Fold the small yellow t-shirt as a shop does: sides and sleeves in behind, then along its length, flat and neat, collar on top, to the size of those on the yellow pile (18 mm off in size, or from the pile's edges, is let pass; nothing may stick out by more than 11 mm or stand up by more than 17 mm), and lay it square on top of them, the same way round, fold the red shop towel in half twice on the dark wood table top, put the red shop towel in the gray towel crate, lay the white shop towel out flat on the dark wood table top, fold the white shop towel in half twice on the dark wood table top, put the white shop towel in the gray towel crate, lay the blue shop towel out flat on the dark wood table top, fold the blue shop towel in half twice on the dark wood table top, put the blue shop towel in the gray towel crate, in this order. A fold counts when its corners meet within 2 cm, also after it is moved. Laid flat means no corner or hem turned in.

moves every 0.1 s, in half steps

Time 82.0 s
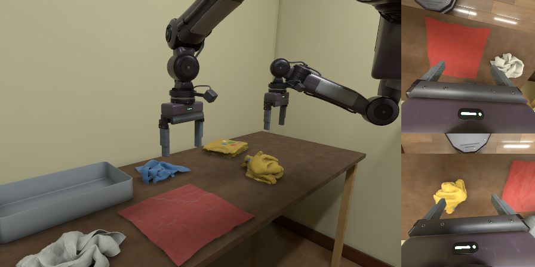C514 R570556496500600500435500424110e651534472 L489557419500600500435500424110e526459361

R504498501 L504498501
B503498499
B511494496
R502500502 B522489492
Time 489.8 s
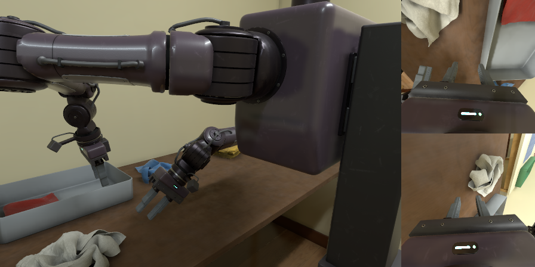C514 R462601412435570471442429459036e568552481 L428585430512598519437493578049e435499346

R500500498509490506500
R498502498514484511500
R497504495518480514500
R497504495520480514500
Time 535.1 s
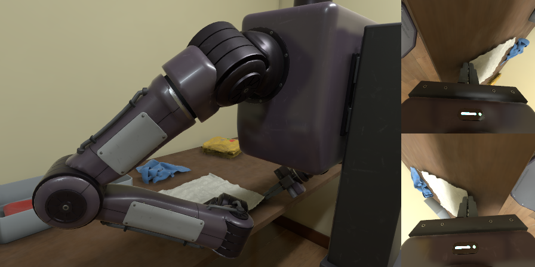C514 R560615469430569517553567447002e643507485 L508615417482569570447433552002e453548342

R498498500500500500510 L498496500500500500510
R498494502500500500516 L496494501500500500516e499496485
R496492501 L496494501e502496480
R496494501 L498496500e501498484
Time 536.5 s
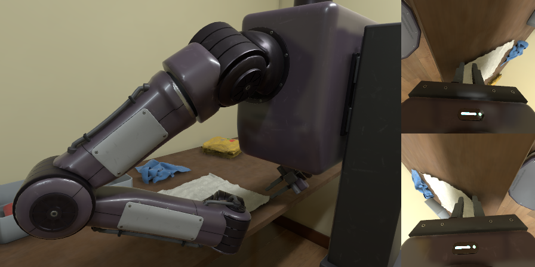C514 R564613471431571516554565446021e647500481 L507613413484571568446436554021e453544330

R511486506485500481500 L494486491482498486500e487460463
R500482512485502481500 L490482498480498486500
R498480510486502479500 L491480502481498484500
R496480509485502481503 L493480505483500484503
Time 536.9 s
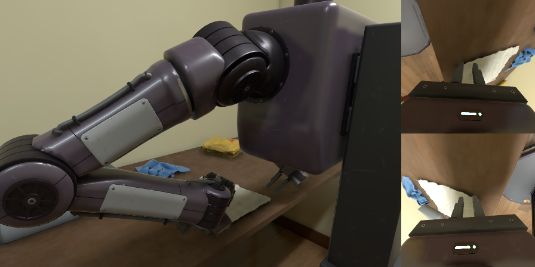C514 R565609473442581508561550439021e650492476 L505609412491581558439450561021e450535324

R496482509489502484500 L491482504484500487500
R495484507490502486500 L493484503486500489500
R493486507490500486500 L494486501485500491500
R490484510490500486500 L487486504485498491500
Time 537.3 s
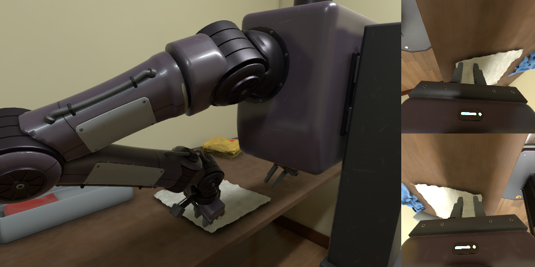C514 R564606476452588502566538435024e651491475 L503605414498587549435462566024e446528324

R483482515491502484500 L478484510483498491500e479502555
R474482519491502484503 L472484517482498490503
R459478531493502484500 L463482532481498492500
R443476542493502482500 L458480547481498494504
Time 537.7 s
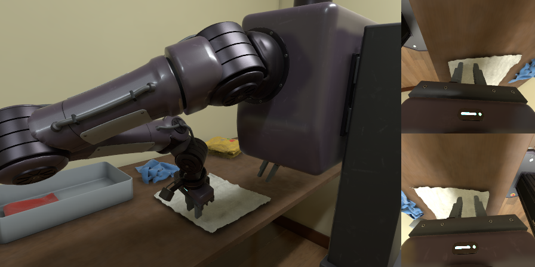C514 R558602481462593497568526432027e648497480 L496601419503592538432474568027e442528337

R431478550493500482500 L452478560481498494500
R424480555495500483503 L448480569483500493500e486482581
R422482554495502483500 L448484571483500493500e486464583
R425486553495502485500 L448488569485498495503e488452583
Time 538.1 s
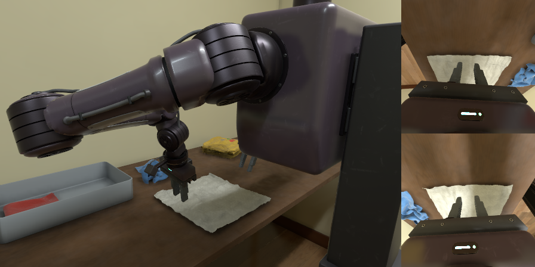C514 R541597493474596493570513430030e630509495 L485597434507596525430487570028e439524355

R431494552494500487500 L448492567489498496500e496462573
R437498551496500489500 L451496566491500496500e502470565
R438500549500500492500 L453500566493500497500e508480565
R438502549499500494500 L452502568494500497500e514488566
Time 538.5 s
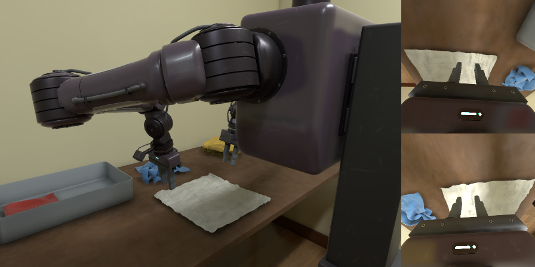C514 R526597505482598490571505429030e610515502 L474597449510598517429495570031e439517370

R437506551497500493500e407502517 L452506570494500499500
R440508549497500493500e404488514 L454508569494500499500
R450506539e421480509 L463508556496500499500
R466504528500500498500e440482505 L472506539498500500500
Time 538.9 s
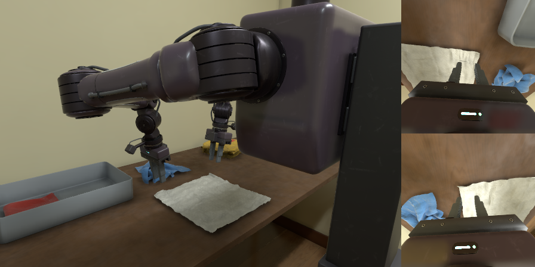C514 R513599516487598487571500430030e592513505 L464598464512598513429500571031e444515384

R485500513e465490501 L486500518
hold
hold
hold
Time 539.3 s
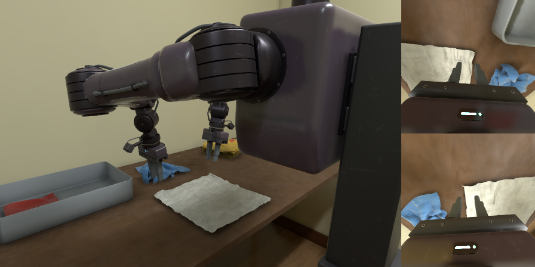C514 R512599518487598487571500430030e589512506 L462599467512599512429500571031e445515387

L500500498
hold
hold
R501498496
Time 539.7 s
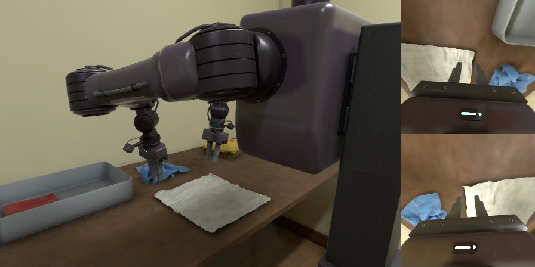C514 R511599518487598487571500430030e589512506 L462599467512599512429500571031e445515387

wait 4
R501498496
hold
hold
R497526493503502493500 L498526500494500501500
R492554488507502487500 L496554501489502504500
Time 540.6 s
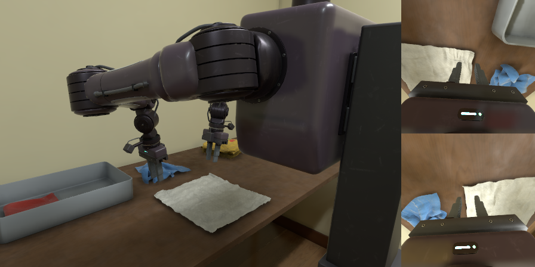C514 R511601517489599488570499429030e587513505 L462601467512599511429501571031e446516388

R489566486505500487500 L495568503487502506500
R488560488505500487500 L493560503487502506500
R494536489 L498534500
L501510496
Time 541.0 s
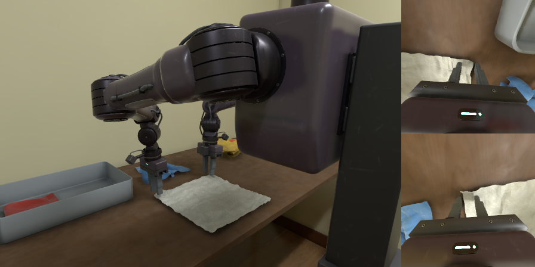C514 R509614515498600491570495429030e577518503 L461613468509600502430505572031e453520397

R505496497502502500500
hold
R500498498
hold
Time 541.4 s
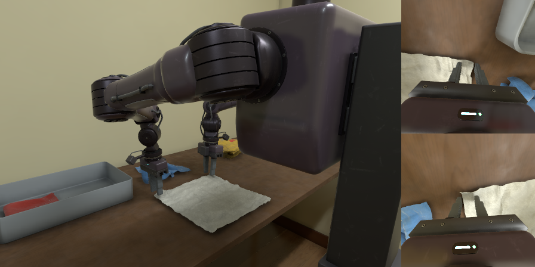C514 R509613515498600492570496428030e578518503 L461613468508600502430504572031e453520397

hold
L500498498500500502500
hold
hold
